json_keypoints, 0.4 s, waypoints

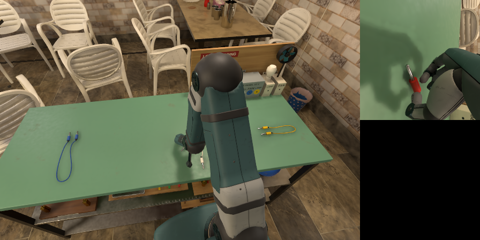R 497 -17 7, 26 -48 -84, 77 63 -12, 11, tips 17 28 106, 17 66 107, 6 43 73. Base. Head -15 49. Camera 16 153 769, 64 -17 -75, -26 -97 0
{"arm": {"points": [465.7, 39.9, 108.4, 484.7, -27.0, 9.3, 508.8, -7.2, 5.5], "thumb": [16.9, 28.2, 105.8], "index": [17.5, 65.8, 106.9], "middle": [6.1, 43.4, 73.4]}, "base": [0.0, 0.0, 0.000], "head": [-0.263, 0.848]}

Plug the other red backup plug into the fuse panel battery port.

{"arm": {"points": [465.8, 40.0, 103.2, 484.8, -27.0, 4.2, 508.9, -7.2, 0.4], "thumb": [17.9, 28.1, 106.0], "index": [17.5, 66.0, 107.3], "middle": [6.2, 43.4, 74.4]}}
